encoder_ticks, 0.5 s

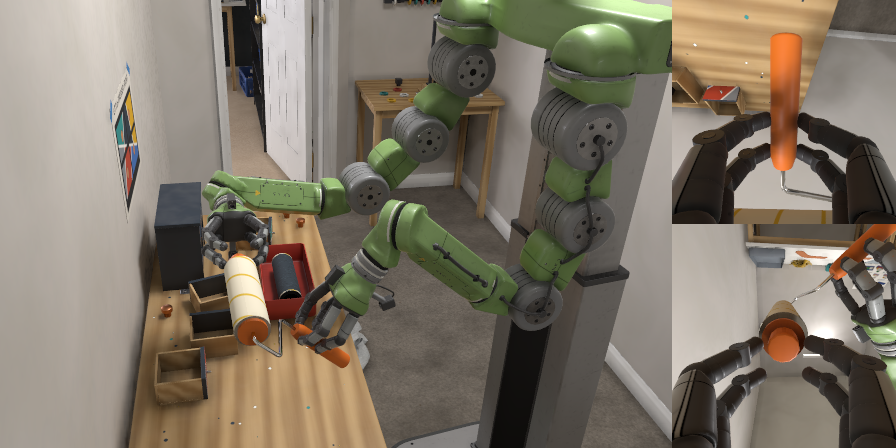R joints 2 29 6 67 123 -106 -137, 614 38 353, 7 100 0, -100 7 -5, 40, tips 18 -28 146, 18 28 147, -18 27 147, -18 -27 146. L joints -5 -10 19 123 142 114 52, 519 160 240, 61 -5 -79, 9 100 0, 21, tips 18 18 146, 18 -19 146, -18 -19 146, -18 18 146. Torso joints 781. Base. Camera 763 1011 938, -28 -83 -48, -95 31 1
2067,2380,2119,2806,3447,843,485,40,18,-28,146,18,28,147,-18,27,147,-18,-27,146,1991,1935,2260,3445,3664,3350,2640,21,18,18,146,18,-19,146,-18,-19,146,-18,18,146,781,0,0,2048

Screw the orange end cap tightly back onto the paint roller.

2067,2382,2118,2802,3451,843,490,13,18,-15,146,18,14,147,-18,14,147,-18,-15,146,1991,1933,2259,3449,3667,3344,2643,6,18,-5,135,19,15,128,-19,18,126,-17,-18,125,781,0,0,2048
